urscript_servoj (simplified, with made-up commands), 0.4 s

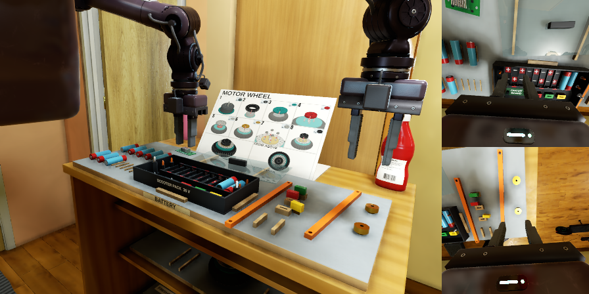R joints 131 57 -138 102 -73 18 129, 475 -352 156, 0 0 -100, 0 -100 0, 40. L joints 104 22 -111 95 -72 11 162, 487 75 103, 1 -1 -100, 0 -100 1, 31. Torso joints 803. Base. Camera -25 -410 280, 78 57 -26, 59 -80 3
right: servoj([2.2858, 0.9936, -2.4109, 1.7819, -1.2806, 0.3104, 2.2460])
right: rq_move(162)
left: servoj([1.8109, 0.3920, -1.9458, 1.6640, -1.2589, 0.1853, 2.8335])
left: rq_move(182)
set_torso([0.803])
set_base([0.000, 0.000, 0.0000])

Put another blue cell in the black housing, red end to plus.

right: servoj([2.2847, 0.9940, -2.4117, 1.7813, -1.2789, 0.3094, 2.2452])
left: servoj([1.8506, 0.6231, -2.0220, 1.6893, -1.2518, 0.1838, 2.6188])
set_base([0.000, 0.000, 0.0001])
